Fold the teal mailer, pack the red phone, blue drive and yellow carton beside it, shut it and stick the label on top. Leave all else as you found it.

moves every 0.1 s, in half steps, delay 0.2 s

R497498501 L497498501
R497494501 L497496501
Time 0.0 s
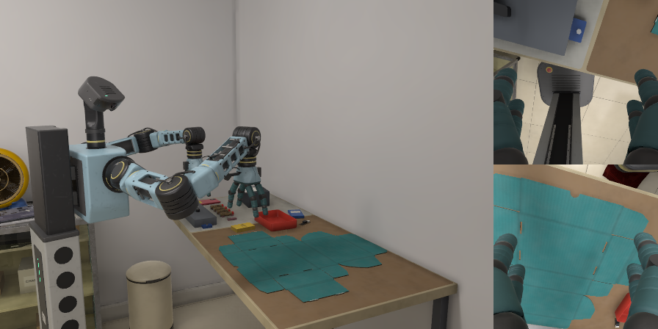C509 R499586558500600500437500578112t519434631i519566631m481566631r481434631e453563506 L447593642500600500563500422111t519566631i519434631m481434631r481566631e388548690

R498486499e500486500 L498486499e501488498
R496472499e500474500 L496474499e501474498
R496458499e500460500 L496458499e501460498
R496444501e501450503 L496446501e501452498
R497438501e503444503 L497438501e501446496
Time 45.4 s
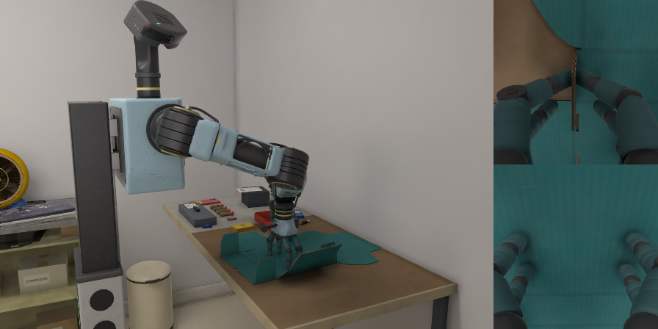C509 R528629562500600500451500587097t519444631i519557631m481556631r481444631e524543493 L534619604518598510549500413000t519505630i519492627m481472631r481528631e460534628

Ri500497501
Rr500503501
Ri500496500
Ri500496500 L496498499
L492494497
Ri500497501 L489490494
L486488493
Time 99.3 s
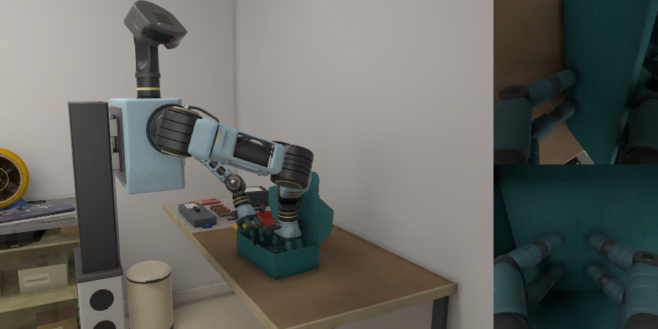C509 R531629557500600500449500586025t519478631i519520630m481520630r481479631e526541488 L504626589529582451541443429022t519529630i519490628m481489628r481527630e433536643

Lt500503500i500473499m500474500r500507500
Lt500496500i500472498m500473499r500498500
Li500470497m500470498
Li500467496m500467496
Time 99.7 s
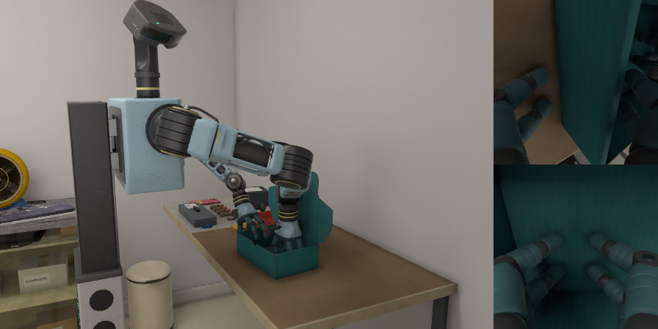C509 R531629556500600500449500586025t519479631i519520630m481521631r481480631e526541488 L505624588530582451541442429073t519555631i519465631m481466631r481554631e433536644

Li500465495m500465495
Li500463493m500463493
Li500462492m500461492
Li500460490m500460490
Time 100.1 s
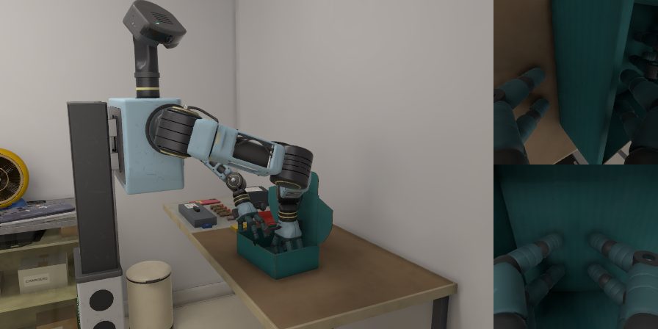C509 R531629556500600500449500586025t519479630i519521630m481521631r481480631e526541488 L505624588530582451541442429074t519552631i519462632m481462632r481552631e433536644

Li500459489m500459489
Li500459487m500458487
Li500458486m500458487
Li500458485m500458486
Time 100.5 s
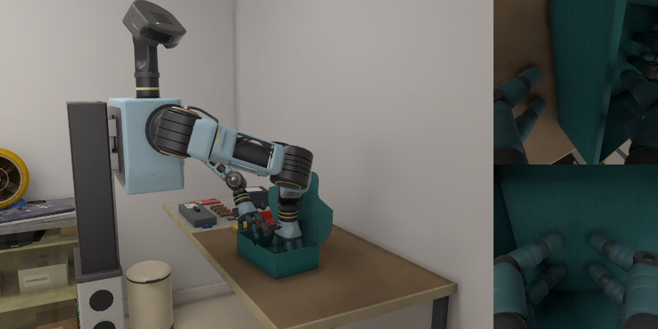C509 R531628556500600500449500586025t519479630i519521630m481521631r481480631e526541488 L505623588530582451541443429078t519552631i519457632m481458632r481552631e433535644

Li500459485
Lm500459485
R497494501 L489518507506500506500
R496462499 L488502504518502515500i500461485m500460485
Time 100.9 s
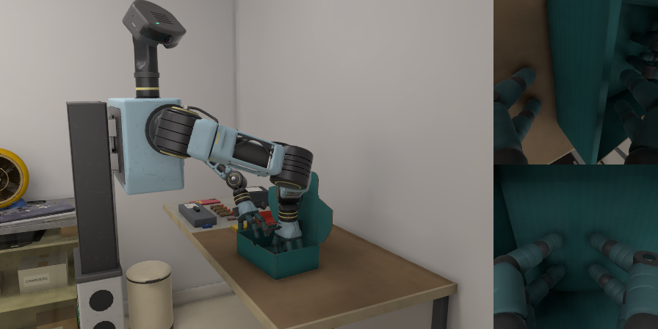C509 R531628556500600501449500586025t519480630i519521631m481521631r481480631e526541488 L505622588530582451541443429083t519552631i519452631m481453632r481552631e433535644

R495418496500502500500 L488486498534502524500m500462485
R495378490t500499500i500502500m500501500r500498500 L490474492547502531500
R495372460500490500500t500499500e527430439 L489438496552500528500i500497498m500499499
R497392415500472500500e523434413 L479400506550500526500i500520507m500521507
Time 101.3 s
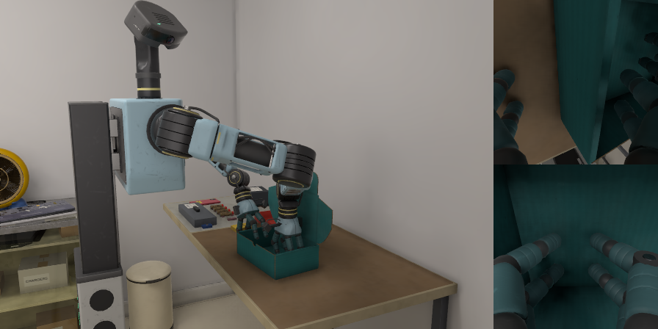C509 R531624556500600500449500586027t519478631i519522631m481522631r481479631e528539486 L504622588523589459544454423109t519552631i519426624m481426624r481552631e436532643

R504426377500456500500m500501500e515446382 L462400538538500519500i500526509m500526509
R507456355497448501500e502462365 L443428580525500513500i500523507m500523507
R510476347497444501500e487470358 L428466617514502507500i500514504
R511484343497440501500 L421486638
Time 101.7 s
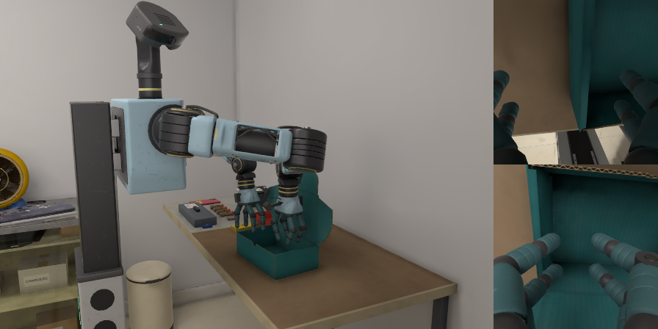C509 R531606546501600501440500580030t519477631i519523631m481522631r481477631e531528472 L501610590509598484549482415101t519552631i519434627m481435627r481552631e443521642

R512488341497440501500 L417496645505502504500m500503501
R513488339498440499500 L416498647505502504500
R511488337498440499500 L417498645507502504500i500501500
R511488337498440499500 L417498643507502504500
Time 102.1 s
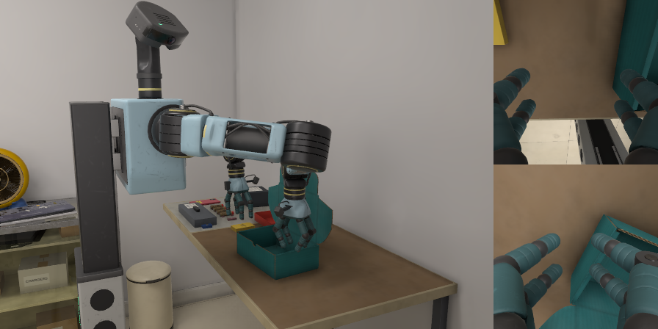C509 R532602521500600501418500557030t519477631i519523631m481523631r481477631e527524447 L490605611507599490548488413088t519552631i519447631m481448631r481552631e424518648

R511488337497440501500 L417498643507502504500
R513488339497440501500 L417498645507502504500
R511488345497442501500 L416498647
R511490350498444499500 L417498645507502504500
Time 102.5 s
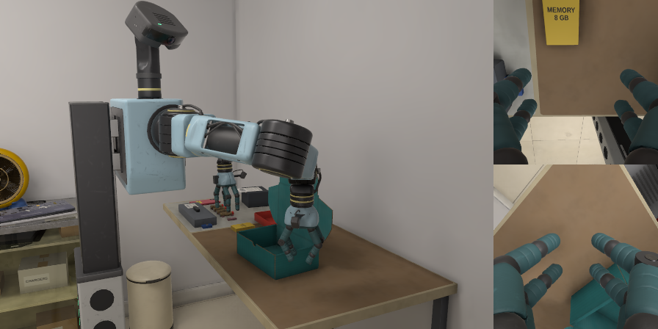C509 R534600495501600501404500526030t519477631i519523631m481523631r481477631e512522424 L477605634505600492547491412087t519552631i519448631m481448631r481552631e405520648

R509492370498452499500 L417498645
R506494394498460499500 L417498645507502504500
R505496430498474499500 L416498647508502503500
R503496461498486499500 L415498649508502503500
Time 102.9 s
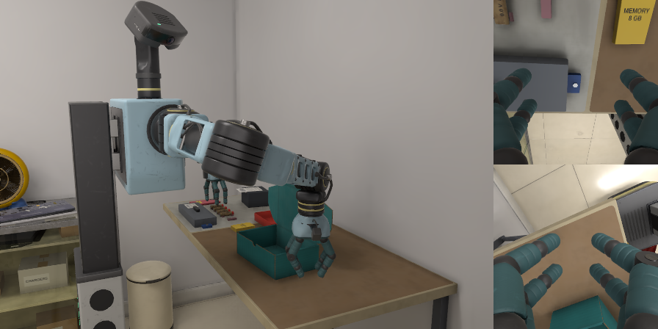C509 R536598470500600501400500495030t519477631i519523631m481523631r481477631e493521410 L465605658503600494546494412087t519552631i519448631m481449631r481552631e394521645

L417498643508502503500
L420498635507502504500
L433496617
L445496593
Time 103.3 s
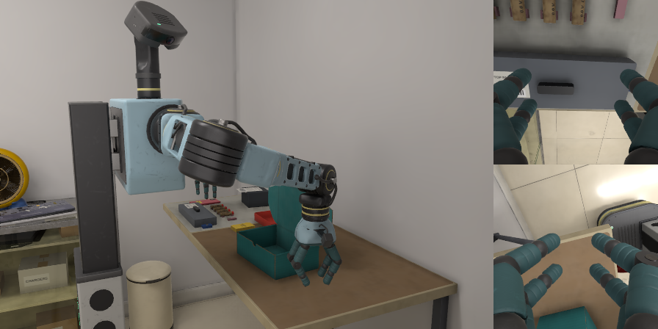C509 R536597462500600501401500484030t519477631i519523631m481523631r481477631e486521407 L452604682502600497546496411087t519552631i519448631m481449631r481552631e392521644

L462496563506500502500
L478498535
hold
hold
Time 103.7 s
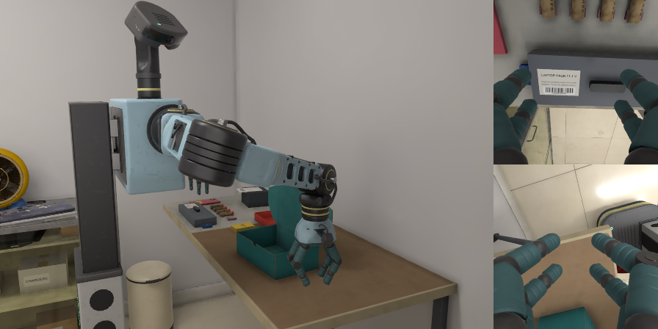C509 R536597462500600500401500484030t519477631i519523631m481523631r481477631e486521407 L443604699501600498545498411087t519552631i519448631m481449631r481552631e396521646

hold
hold
B501501500
B505508500
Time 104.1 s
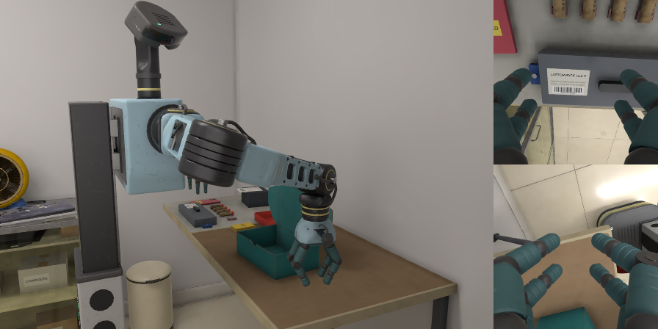C509 R536597462500600500401500484030t519477631i519523631m481523631r481477631e486521407 L442604701500600500545500411087t519552631i519448631m481449631r481552631e396522646

B513519501
B522532501
B529541501
B533547501
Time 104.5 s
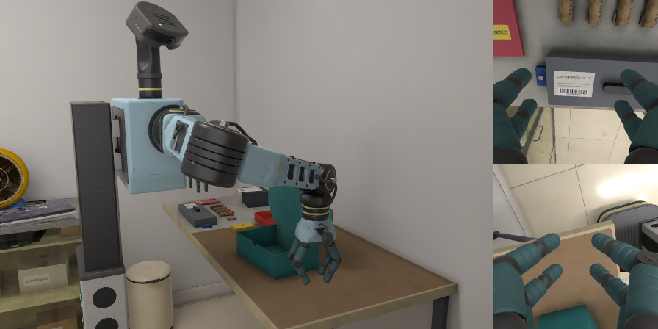C509 R537598466500600501401500484030t519477631i519523631m481523631r481477631e487521412 L442603706500600501545501411087t519552631i519448631m481449631r481552631e397522650

B534549502
B532547502
B527540501
B520530500
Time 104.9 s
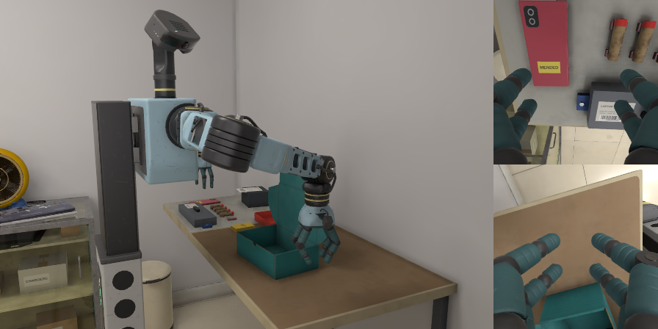C509 R542597493500600500401500483030t519477631i519523631m481523631r481477631e492521435 L446605732500600500545500411087t519552631i519448631m481449631r481552631e401522672

B512518500
hold
hold
L498494493
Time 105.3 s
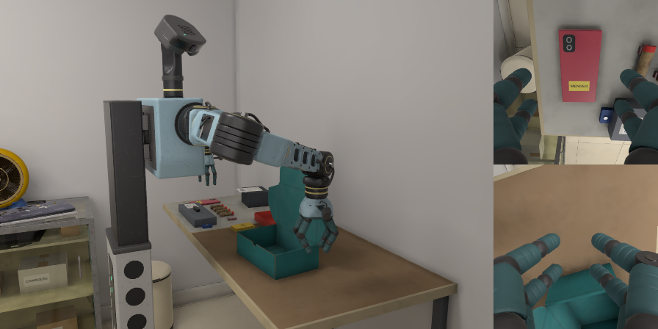C509 R544597506500600500401500483030t519477631i519523631m481523631r481477631e494520451 L448605745500600500546500411087t519552631i519448631m481449631r481552631e402521688

hold
hold
hold
hold
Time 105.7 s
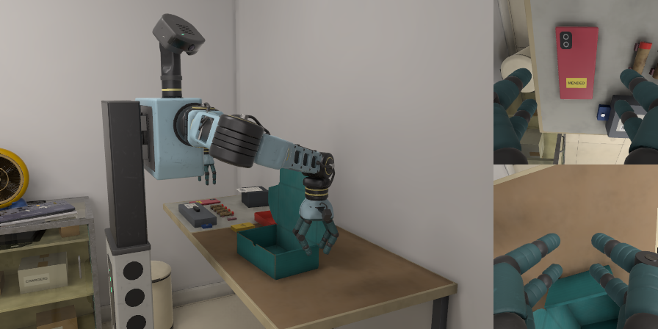C509 R544598504500600501401500483030t519477631i519523631m481523631r481477631e494521451 L448604744500600500546500411087t519552631i519448631m481449631r481552631e403522688

hold
hold
hold
hold
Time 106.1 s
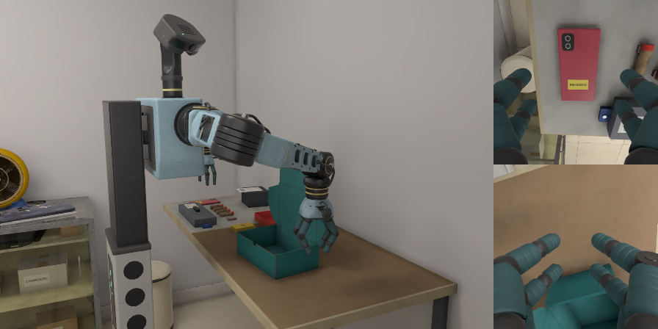C509 R544597505500600500401500483030t519477631i519523631m481523631r481477631e495521451 L448604744500600500546500411087t519552631i519448631m481449631r481552631e403522689

hold
hold
L492532493
L486568487
